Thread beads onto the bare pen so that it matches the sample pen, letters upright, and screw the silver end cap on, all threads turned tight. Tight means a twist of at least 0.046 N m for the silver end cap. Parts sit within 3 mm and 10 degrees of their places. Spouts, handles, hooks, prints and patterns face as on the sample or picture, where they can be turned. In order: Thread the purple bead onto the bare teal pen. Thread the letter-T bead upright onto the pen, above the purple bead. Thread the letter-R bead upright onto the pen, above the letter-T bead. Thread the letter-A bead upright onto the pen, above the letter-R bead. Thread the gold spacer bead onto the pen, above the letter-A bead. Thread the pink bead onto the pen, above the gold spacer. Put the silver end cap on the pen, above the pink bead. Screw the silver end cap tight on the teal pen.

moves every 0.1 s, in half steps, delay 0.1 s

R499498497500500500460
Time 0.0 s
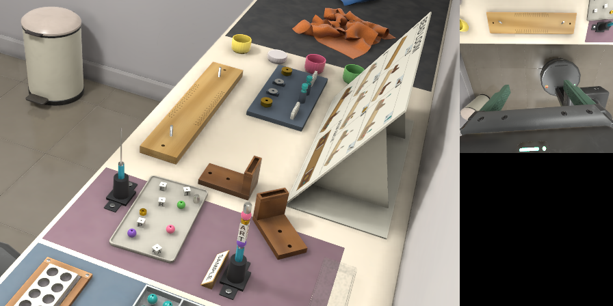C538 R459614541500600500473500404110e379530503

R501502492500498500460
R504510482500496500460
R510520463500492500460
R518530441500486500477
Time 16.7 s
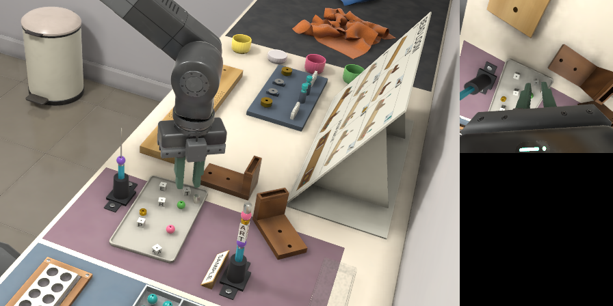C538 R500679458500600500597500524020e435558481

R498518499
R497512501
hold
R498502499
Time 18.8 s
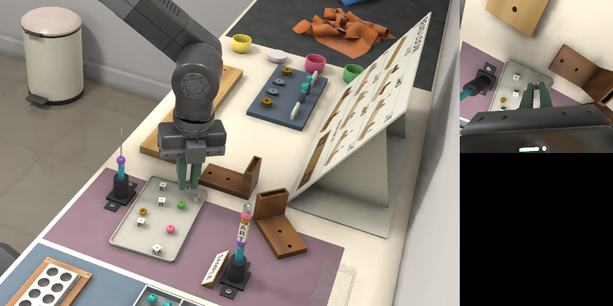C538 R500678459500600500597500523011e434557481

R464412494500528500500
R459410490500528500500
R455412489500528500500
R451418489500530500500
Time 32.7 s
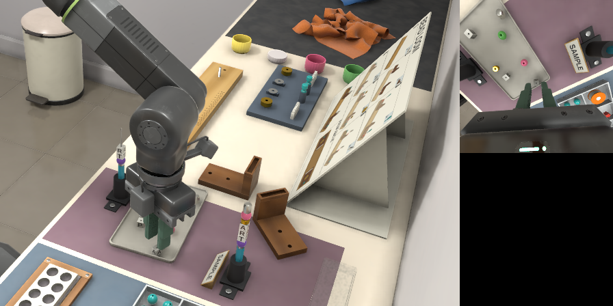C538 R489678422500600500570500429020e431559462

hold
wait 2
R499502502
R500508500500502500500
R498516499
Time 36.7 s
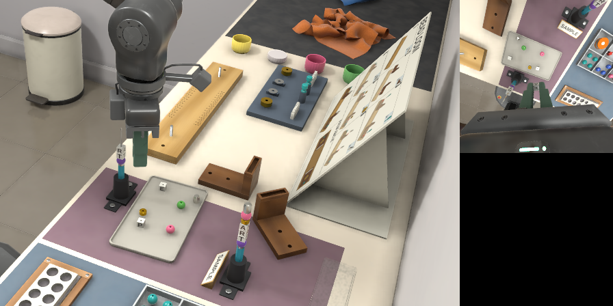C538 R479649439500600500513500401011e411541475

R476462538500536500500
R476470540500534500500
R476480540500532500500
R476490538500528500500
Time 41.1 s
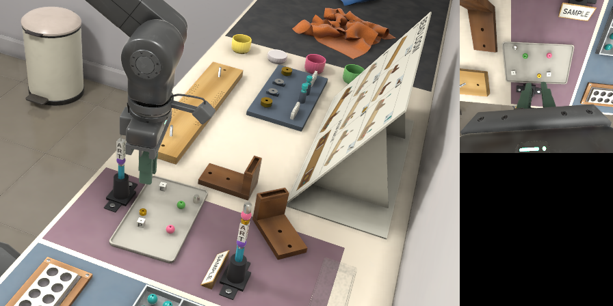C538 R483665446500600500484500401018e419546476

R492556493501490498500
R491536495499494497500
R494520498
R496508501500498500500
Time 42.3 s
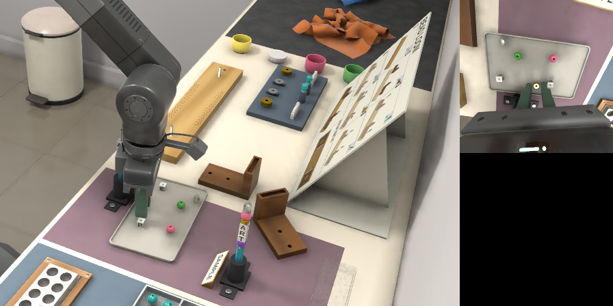C538 R481683444500600500492500400018e429553473

R497506501
R497502501
hold
R500498500500500500494
hold
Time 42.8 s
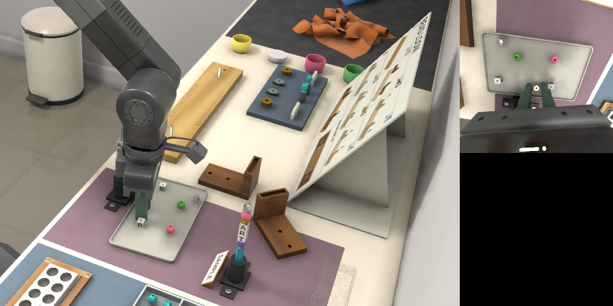C538 R481685444500600500492500400018e430554473

R498500499500500500494
hold
R497498501500500500496
hold
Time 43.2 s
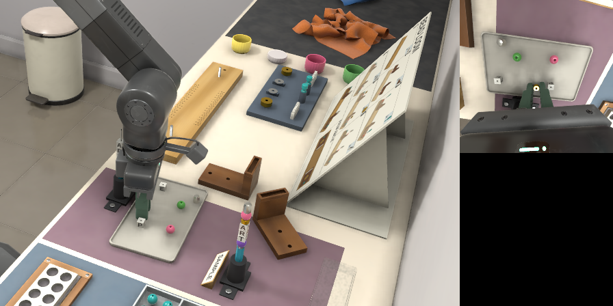C538 R481685444500600500492500400013e430554473

R498500499500500500496
R498500499
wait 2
R497486501
R499470502
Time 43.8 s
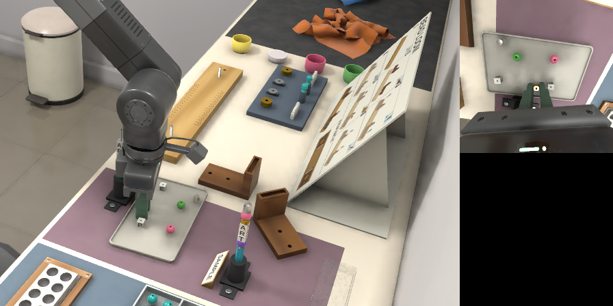C538 R481684444500600500492500400012e430554473

R503444503500502500500
R509422505
R509406510500504500500
R509398511500506500500
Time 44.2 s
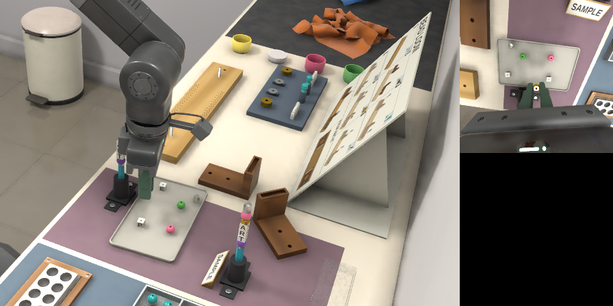C538 R483671445500600500490500400012e424549474

R501396515500506500500
R490400518500504500500
R471418524500504500500
R454440529500504500500
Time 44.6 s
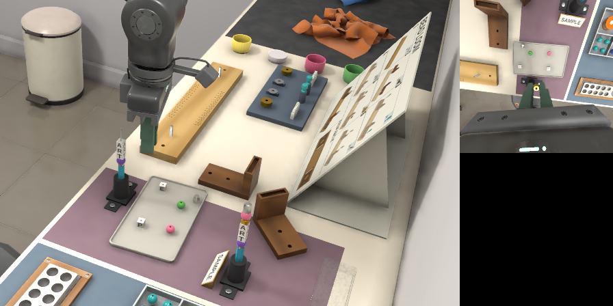C538 R482648448500600500486500401012e412541479

R450466529500504500500
R456488525
R469500517
R482502511
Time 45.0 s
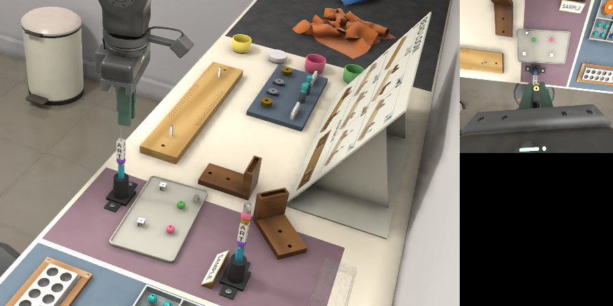C538 R472642454500600500484500401012e399535482

R490500505
hold
R497500501
hold
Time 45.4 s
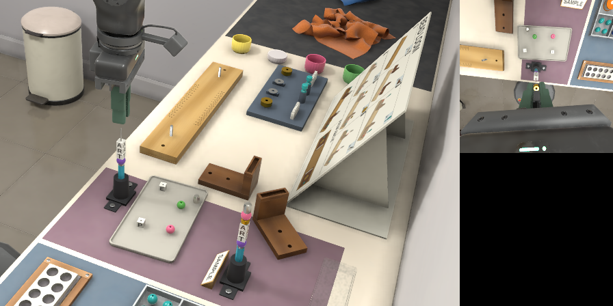C538 R470643455500600500484500401012e397534483

hold
hold
R497506501
R497514501
R497518501
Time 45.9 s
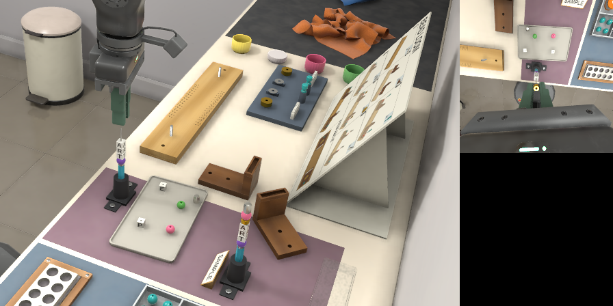C538 R470644455500600500484500401012e398534483

R498518499
R498516499
R500516500500502500500
R500522500
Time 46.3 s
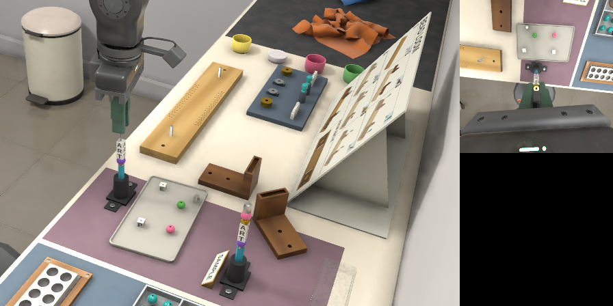C538 R470648455500600500484500401012e400535483

R497526501
R497522501
R498514499
R498506499
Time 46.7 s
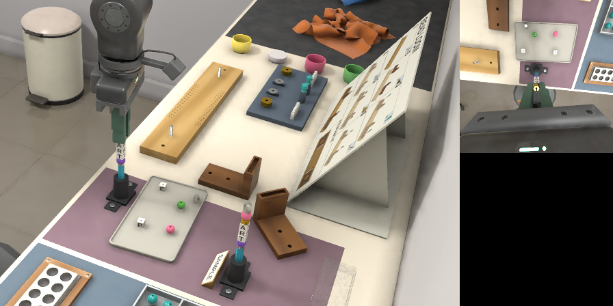C538 R470653455500600500483500401012e403536482

hold
hold
R497498501500500500514
hold
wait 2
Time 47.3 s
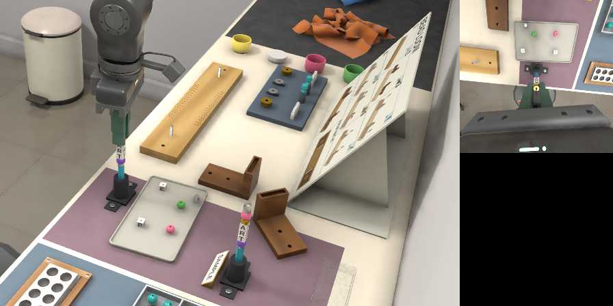C538 R470654455500600500483500401012e404537482

R500498500
hold
hold
hold
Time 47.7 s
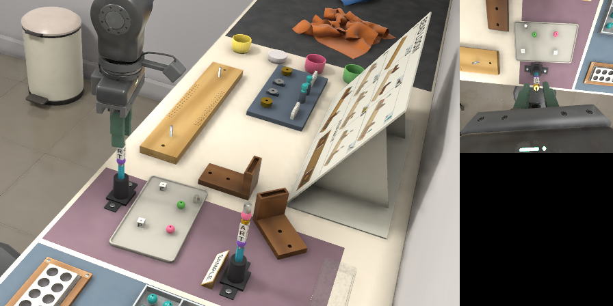C538 R471654455500600500483500401026e404537482

R497488501
R500474500
R508458494
R518452485500500500503
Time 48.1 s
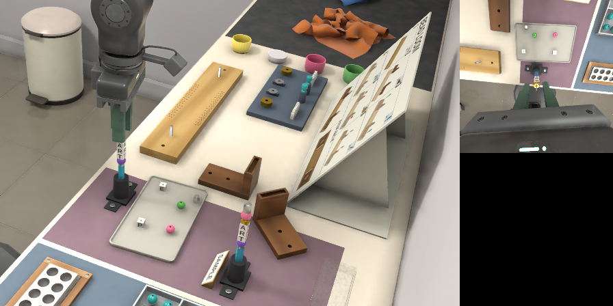C538 R471650455500600500483500401026e402536482

R538484471500498500500
R553528457500496500500
R550562454
R535576459500496500503
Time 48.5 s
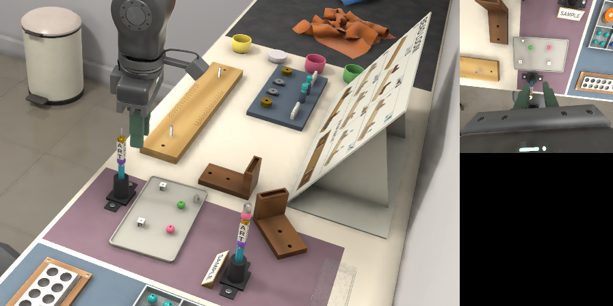C538 R480650448500600500485500401029e408539480

R526582462
R528580463499496497500
R529570464
R532558469
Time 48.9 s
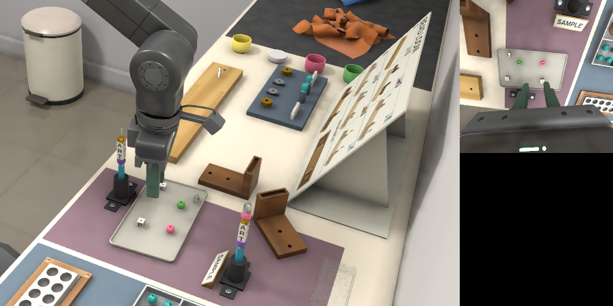C538 R487668439500600500488500401029e423549473

R527544477
R520534484
R514522490
R508514496
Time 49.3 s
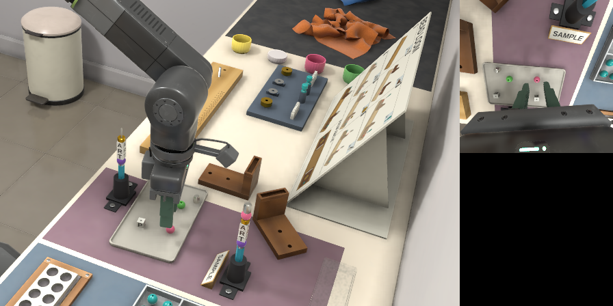C538 R493678434500600500488500401029e432557469

R503506499
hold
hold
R499502502
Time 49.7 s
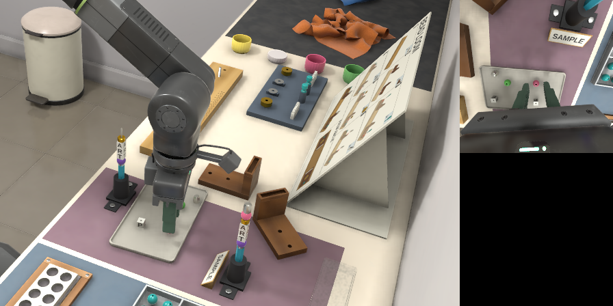C538 R494679434500600500488500401029e434559468

R497508501
R497516501
R498520499
R500516500
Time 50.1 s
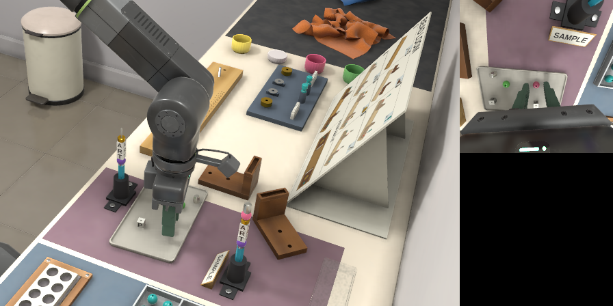C538 R494681434500600500488500401029e435560468

R497510501
R497506501
hold
R500500500
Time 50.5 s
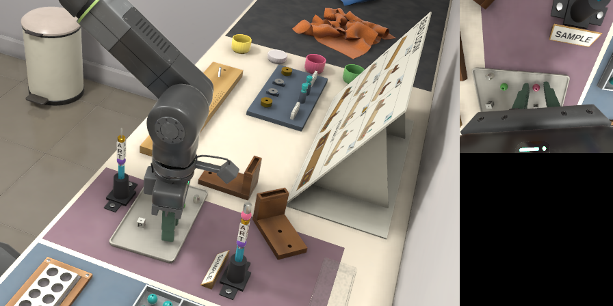C538 R494685434500600500488500401029e436561467

R500498500500498500494
hold
R497498501500500500494
hold
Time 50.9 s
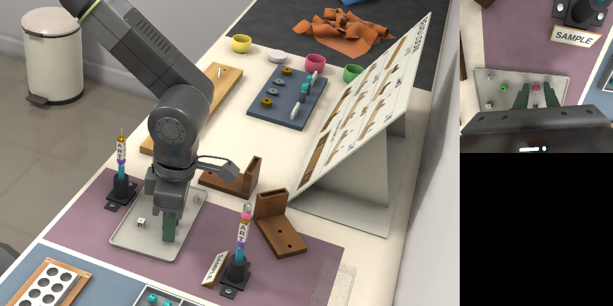C538 R494685434500600500489500401028e436562467

R499498502500500500494
hold
R498500499
hold
hold
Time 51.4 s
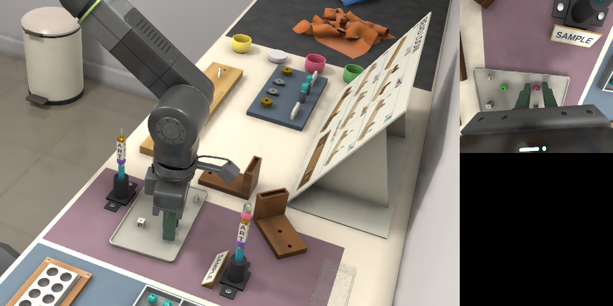C538 R494685434500600500489500401017e436562467

R499498502500500500494
hold
R497498501500500500495
hold
R498498499501500498495
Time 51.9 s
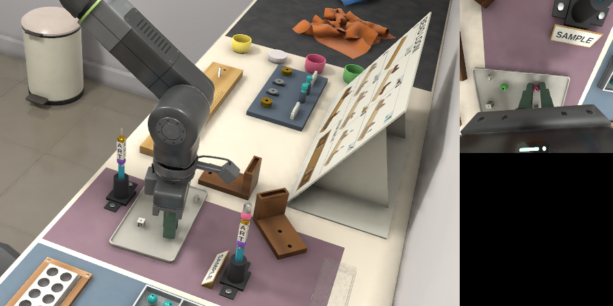C538 R494685434500600500489500401014e436562467

hold
hold
hold
R499488502
R497474501
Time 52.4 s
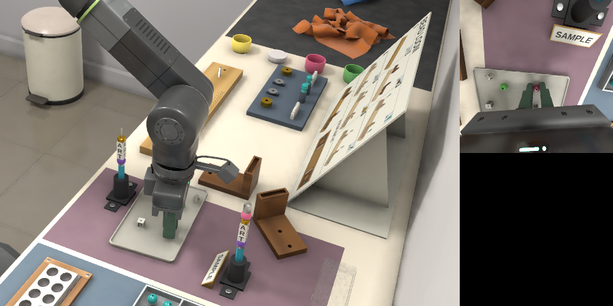C538 R494685434500600500489500401014e436561467

R491452508
R485434514500498500500
R477422524500496500500
R468418531499496502500
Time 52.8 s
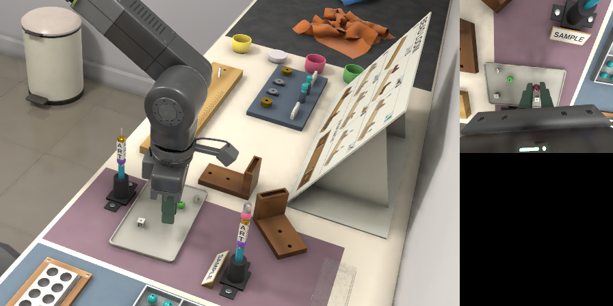C538 R493675435501600500489500401014e430556469

R465414534499496502500
R467414535500496500500
R467418535500496500500
R462424538500496500500
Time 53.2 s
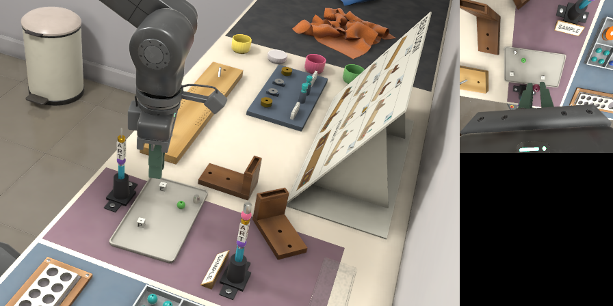C538 R487659442500600500492500400014e417544476

R455440538502496501500
R452458536502496501500
R455480531
R463494528499498502500
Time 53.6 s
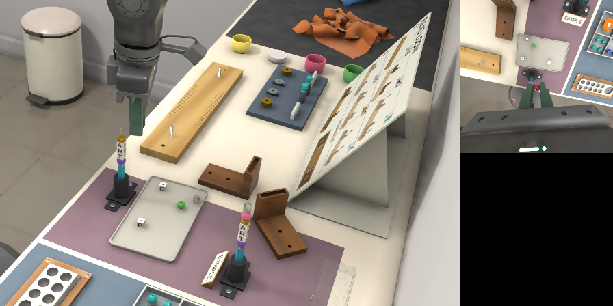C538 R478644450501600500495500400014e403536481

R475500519
R483502511
hold
hold
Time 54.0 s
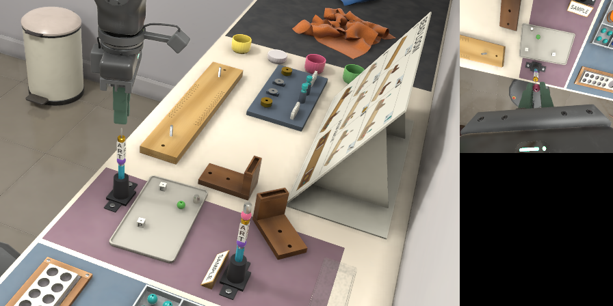C538 R470643455500600500496500400014e398534483

hold
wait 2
R497508501
R497516501
R497518501
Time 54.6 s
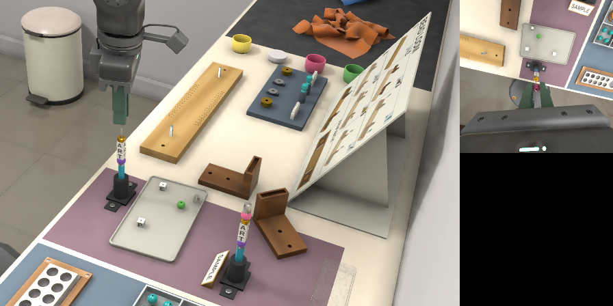C538 R470643455500600500496500400014e398534483

R497518501
R498520499
R500522500
R500520500
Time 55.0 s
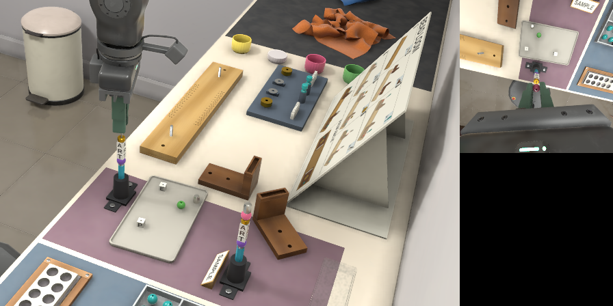C538 R470648455500600500496500400014e400535483

R497516501
hold
hold
hold
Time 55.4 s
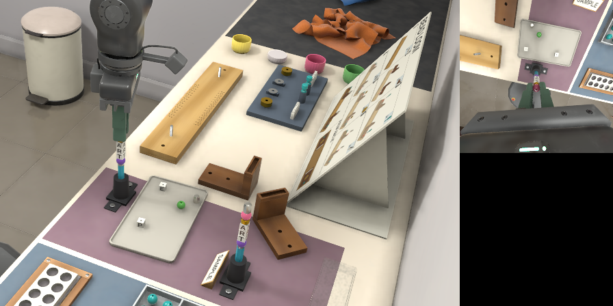C538 R470652455500600500496500400014e402536482

R498498499500500500515
hold
hold
hold
hold
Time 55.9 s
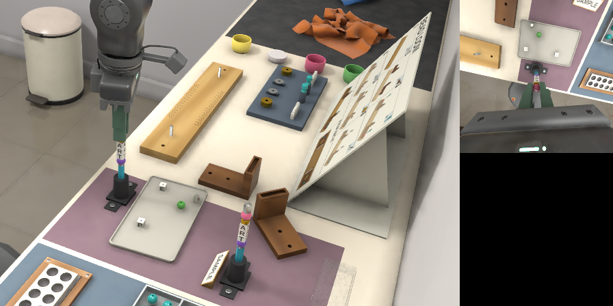C538 R470651455500600500496500400014e402536482

hold
hold
hold
R497486501
R502472501500498500500
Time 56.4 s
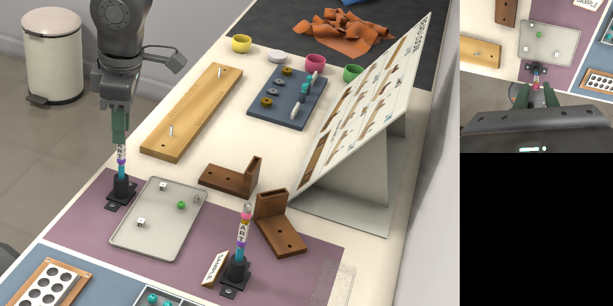C538 R470651455500600500496500400029e402536482

R520466496500490500500
R541470493500482500494
R555498494500474500500
R561530495500466500494
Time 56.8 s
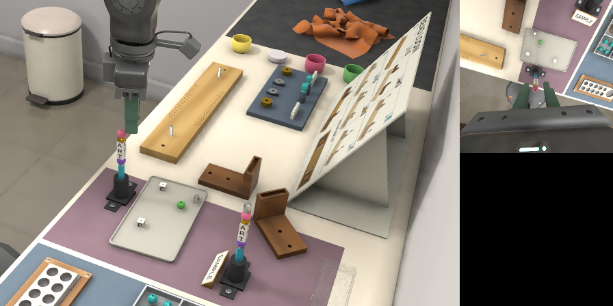C538 R477645454500600500506500400029e403536482

R560556497500464500500
R558568499501464498500
R552572501501464498500
R550574502501464498500
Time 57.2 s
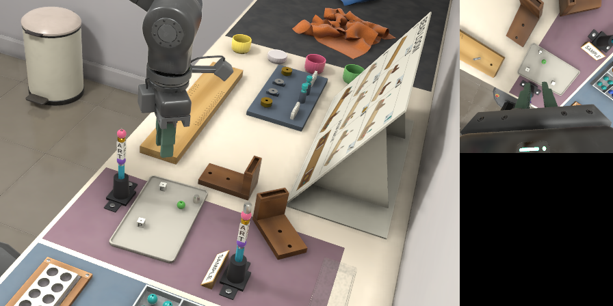C538 R490658454499600500534500406022e418544480

R548570502499466497500
R542562502499470497500
R534548501501476498500
R527536501500482500497
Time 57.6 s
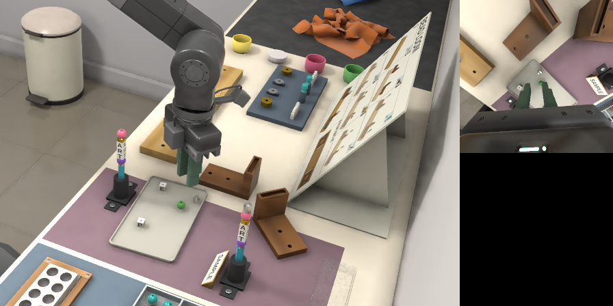C538 R501673454500600500556500417023e432555480

R516524501500488500500
R508514501501492498500
R504504499
R500500500
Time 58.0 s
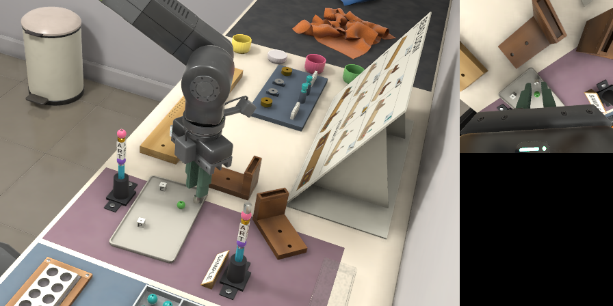C538 R504678454500600500563500422020e437560479

hold
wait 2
R498504499
R498510499
R498516499
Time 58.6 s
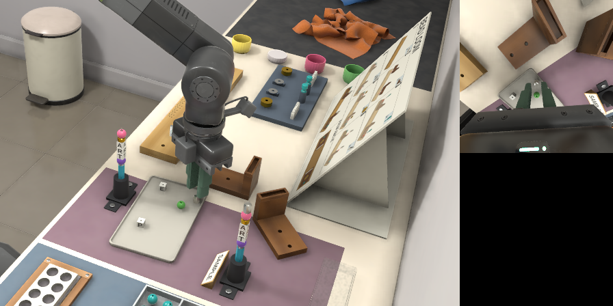C538 R504679454500600500563500422020e437561479

R498518499
R498516499
R497510501
R497506501
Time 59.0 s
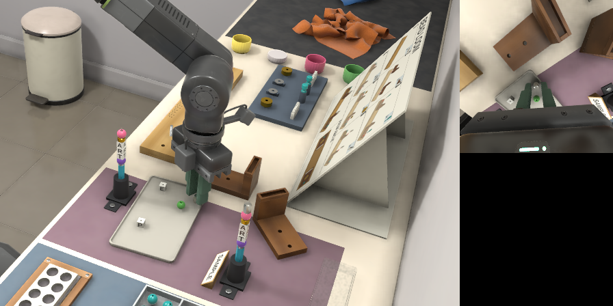C538 R504683454500600500563500422020e439562479

hold
hold
R498498499500500500493
hold
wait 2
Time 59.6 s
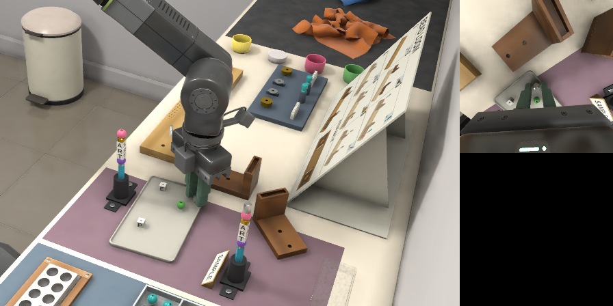C538 R504684454500600500563500422020e440563479

hold
R497500501500500500495
hold
hold
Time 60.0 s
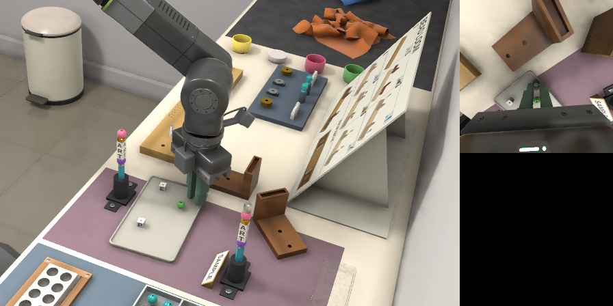C538 R504684454500600500563500422011e440563479

hold
R498500499500500500496
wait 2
R498488499
R496472501
R487450500500494500500
R477432499500486500500
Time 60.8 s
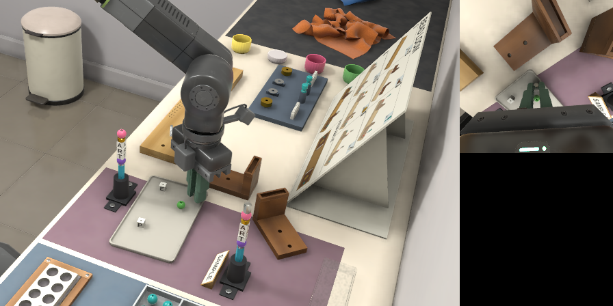C538 R504682454500600500563500422011e438561479

R463420498500478500500
R452416498500472500500
R448414499500470500500
R448414497500470500500
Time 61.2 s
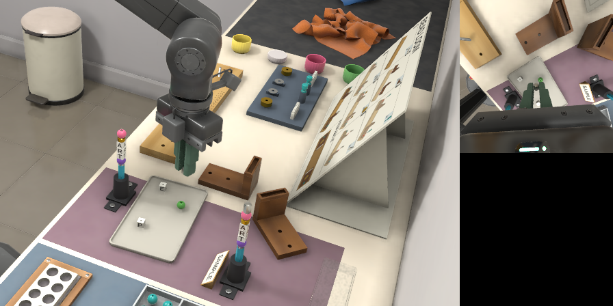C538 R497664454501600500574500433011e427551480

R446416498499470502500
R441424501499470502500
R438442502500470500500
R437462504500474500500
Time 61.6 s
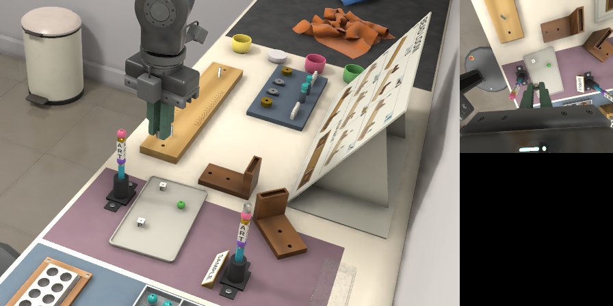C538 R485646454500600500588500452011e410540481

R445480506499478502500
R455494508499484502500
R468500506500490500500
R480502504500494500500
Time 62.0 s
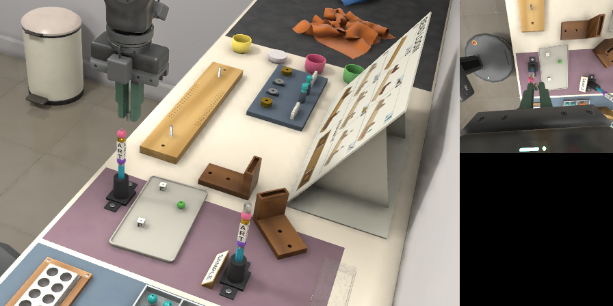C538 R474641454500600500594500467011e399534483

R489502501
hold
hold
hold
hold
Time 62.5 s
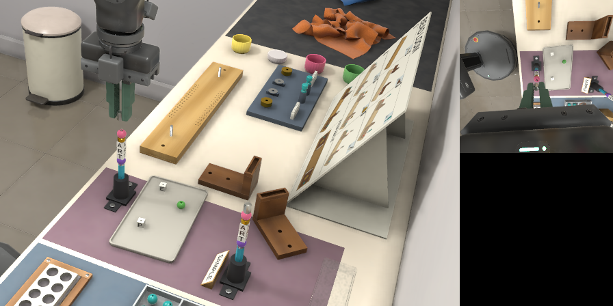C538 R470642455500600500596500471011e397534483

R499508502
R499516502
R500520500
R498518499
R497514501
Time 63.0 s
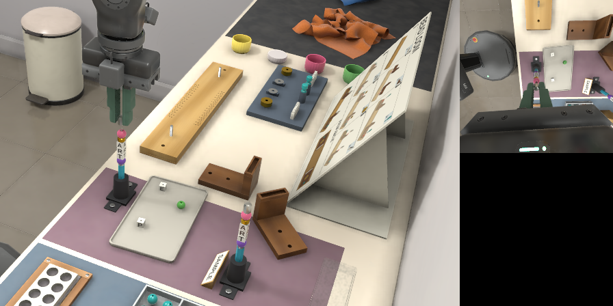C538 R471645455500600500596500471011e399534483

R497508501
hold
R498500499
hold
